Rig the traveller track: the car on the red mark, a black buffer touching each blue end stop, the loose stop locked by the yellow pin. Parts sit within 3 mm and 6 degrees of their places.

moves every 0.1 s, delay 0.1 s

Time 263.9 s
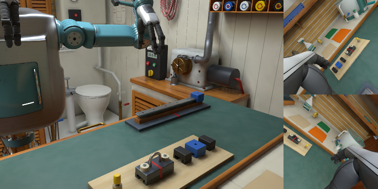C519 R421518400500600500547500412096t515488623i521606624m504606625e347478384 L504531452500600500453500588096t515512623i521394624m504394625e498528529

hold
B501499505
B502498518
B504496534
B506495549
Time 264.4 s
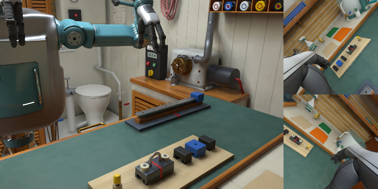C519 R424518401500600500550500413096t515488623i521606624m504606625e349478384 L505531456500600500450500587096t515512623i521394624m504394625e497528532

B508493560
B509493565
B509493565
B508493560
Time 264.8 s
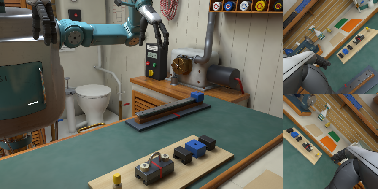C519 R438518409500600500565500424096t515488623i521606624m504606625e367478378 L507531478500600500435500576096t515512623i521394624m504394625e486528549

B507494551
B505496538
B503498521
hold
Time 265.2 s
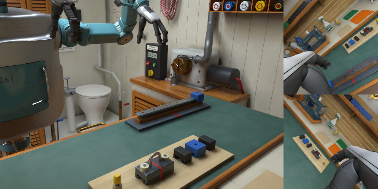C519 R447518416500600500575500433096t515488623i521606624m504606625e383478375 L507531493500600500425500567096t515512623i521394624m504394625e474528564

hold
hold
hold
hold
hold
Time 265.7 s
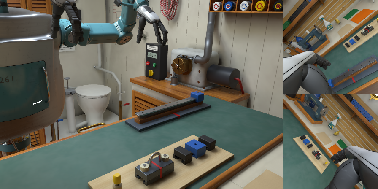C519 R448518417500600500575500434096t515488623i521606624m504606625e384478375 L507531494500600500425500566096t515512623i521394624m504394625e473528564

Li501500500
Li502500500m501500500
Lm502500500
Li502500500
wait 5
Le501503499
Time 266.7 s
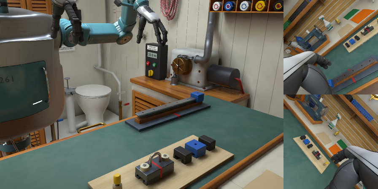C519 R448518417500600500575500434096t515488623i521606624m504606625e384478375 L507531494500600500425500566096t515512623i524395624m506394625e473528564

Le504504495
hold
Le504507496
Le506509493
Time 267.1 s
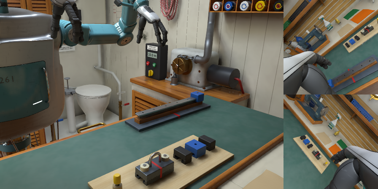C519 R448518417500600500575500434096t515488623i521606624m504606625e384478375 L507531494500600500425500566096t515512623i524395624m506394625e474529563

Le506509493
Le507509491
Le507510491
Le508511489
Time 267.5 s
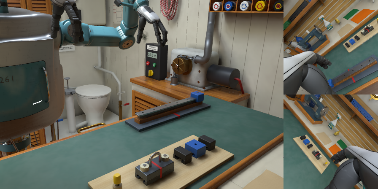C519 R448518417500600500575500434096t515488623i521606624m504606625e384478375 L507531494500600500425500566096t515512623i524395624m506394625e477533560

Le509514487
L500500499t500499500i500504501m500502500e510515485
R494500492 L502505490499501499500t500496501i500505501m500505500e505505491
R485500483 L505510478498501498500i500504501e497494506
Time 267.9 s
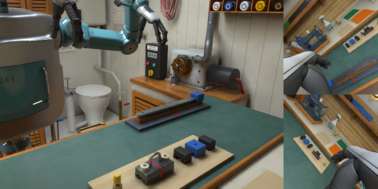C519 R448518417500600500575500434096t515488623i521606624m504606625e384478375 L507531494500600500425500566096t515512623i524395625m506394625e481539554

R476500472 L506516465497501496500t500493502i500503501m500501501e494484512
R471500465 L508520457496502495500t500498501i499500500m500501500
R470500463 L509522455495503495500i500499500e504490498
R470500465 L509521456495502495500i500499500e514510481
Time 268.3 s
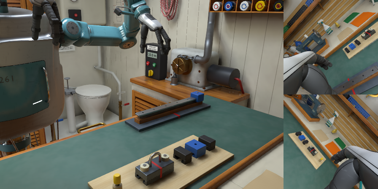C519 R439518406501600500575500434096t515488623i521606624m504606625e374480366 L509537481505600496426506567093t515506625i524400626m506397626e479533557

R472500467 L509520454495502496500
R473500467 L510520452496503496500i500501500
R477500472 L510522451497503497500
R484500481 L510523451497502497500
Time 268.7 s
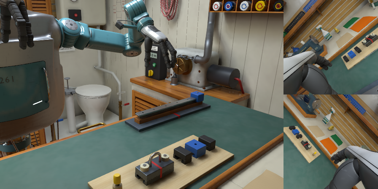C519 R425518390501600500575500434096t515488623i521606624m504606625e359485355 L514547459510599490430515570093t515507625i524400626m506399625e487541545

R491500490 L510523451498502498500e508526455
L511523452499503499500e505525453
L511523451501503500500e504518454
L512524451501502501500
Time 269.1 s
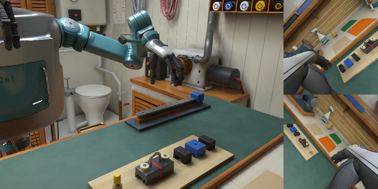C519 R422518387500600500575500434096t515488623i521606624m504606625e352488353 L517555441511599488432517571093t515507625i524400626m506399625e490552525

L512523451502502501500
L511523451503502502500
L512523451503502503500
R500500499 L512523451504502504500
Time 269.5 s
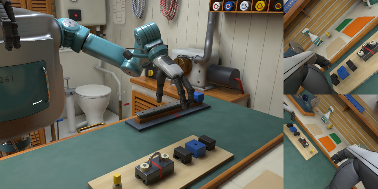C519 R422518387500600500575500434096t515488623i521606624m504606625e352488353 L522566417508599492434511575093t515507625i524400626m506399625e491555505

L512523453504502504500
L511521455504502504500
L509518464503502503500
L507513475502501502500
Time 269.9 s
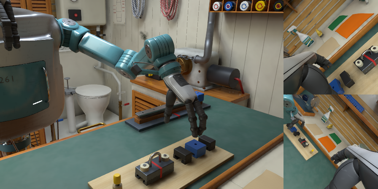C519 R422518386500600500575500434096t515488623i521606624m504606625e352488353 L526575398501600499437502577093t515507625i524400626m506399625e488552484

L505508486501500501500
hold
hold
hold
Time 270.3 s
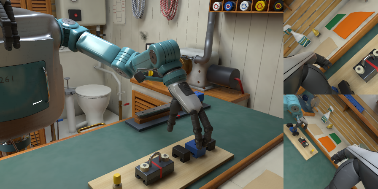C519 R422518386500600500575500434096t515488623i521606624m504606625e352488353 L527578392500600500437500578093t515507625i524400626m506399625e485548476

L500500500
Lt500501500
L498502505500501500500t500495500i500506500m500506500
L494505514500502500500t500489500i500511500m500512500
L492511519500502500500i500511500m500512500
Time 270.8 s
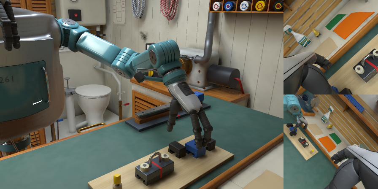C519 R422518386500600500575500434096t515488623i521606624m504606625e352488353 L527578393500600500437500578092t515507624i524401626m506400625e485549477

L493517517500502500500t500493499i500510500m500512500
L495521511t500496499i500504500m500505500
L498523505500501501500t500492499i500503500m500505500
L500521501t500497500i500503500m501504500
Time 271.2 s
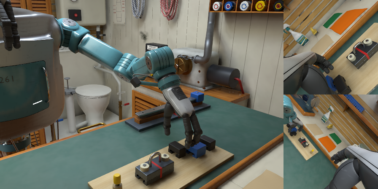C519 R422518387500600500575500434096t515488623i521606624m504606625e352488353 L524584399500600500439500580068t515496625i524413626m506413625e486556485

L501516500t500497500
L500510500i500500499m500501500
Lt500493500i500501500m500502500
Lt500499500i500501500m499500500
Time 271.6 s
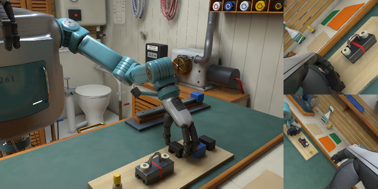C519 R422518386500600500575500434096t515488623i521606624m504606625e352488353 L524592400500600500440500580060t515492625i523416626m507418625e485559486

Lt500498500i500503500m500502500
Li501500500m500501500
Lt500494500i500505500m500506500
Lt500489500i500510500m500511500
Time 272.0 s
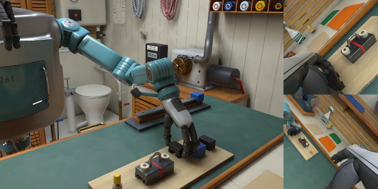C519 R422518386500600500575500434096t515488623i521606624m504606625e352488353 L524592400500600500440500580056t515489625i524418625m506419625e485559486

Lt500489500i500512500m500512500
Lt500490500i500510500m500505500
Lt500499499i500500499m500501499
Lt500491498i499502499m500504498
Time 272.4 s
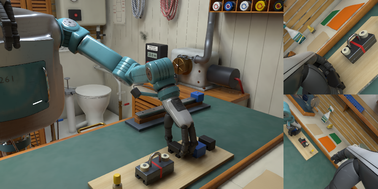C519 R422518386500600500575500434096t515488623i521606624m504606625e352488353 L524592400500600500440500580041t515482625i524427626m506427626e485559486

Lt501484496i499506498m500508497
Lt501480496i499509499m500510498
L498493502m500510497
L495483505i499510498
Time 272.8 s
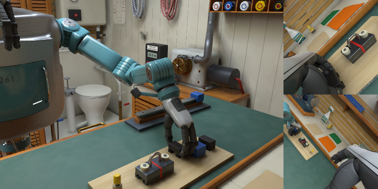C519 R422518386500600500575500434096t515488623i521606624m504606625e352488353 L524592400500600500440500580039t516480624i524426625m507427625e485559486

L486481515i499509498m499510497
L474489528e505507533
L467496537
L464498540
